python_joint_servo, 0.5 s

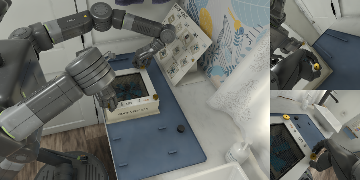R joints 118 -14 -113 102 103 -93 164, 323 50 114, 0 -1 -100, 53 -85 0, 29, tips 15 25 124, 24 69 125, 6 69 126, -10 41 64, -22 40 58. L joints 98 26 -112 48 118 -116 -163, 502 288 115, 0 -1 -100, 100 -8 0, 30, tips 15 -24 125, 24 -69 126, 6 -69 125, -10 -40 65, -22 -39 58. Torso joints 346. Base. Camera 354 -525 822, 9 67 -74, 99 -12 2
right.servo_j([2.062, -0.241, -1.980, 1.783, 1.800, -1.624, 2.867])
right.gripper.move(0.029)
right.move_thumb(0.015, 0.025, 0.124)
right.move_index(0.024, 0.069, 0.125)
right.move_middle(0.006, 0.069, 0.126)
right.move_ring(-0.010, 0.041, 0.064)
right.move_little(-0.022, 0.040, 0.058)
left.servo_j([1.704, 0.446, -1.955, 0.845, 2.057, -2.019, -2.849])
left.gripper.move(0.030)
left.move_thumb(0.015, -0.024, 0.125)
left.move_index(0.024, -0.069, 0.126)
left.move_middle(0.006, -0.069, 0.125)
left.move_ring(-0.010, -0.040, 0.065)
left.move_little(-0.022, -0.039, 0.058)
torso.move(0.346)
base.move(0.000, 0.000, 0.000)

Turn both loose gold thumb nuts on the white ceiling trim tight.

right.servo_j([1.871, 0.112, -1.836, 2.210, 1.074, -1.501, 2.074])
right.move_index(0.023, 0.069, 0.125)
right.move_middle(0.006, 0.069, 0.125)
right.move_ring(-0.010, 0.041, 0.066)
right.move_little(-0.021, 0.039, 0.060)
left.servo_j([1.705, 0.694, -1.890, 0.971, 2.383, -1.670, -1.954])
left.move_middle(0.006, -0.069, 0.126)
left.move_ring(-0.010, -0.040, 0.066)
left.move_little(-0.021, -0.040, 0.059)
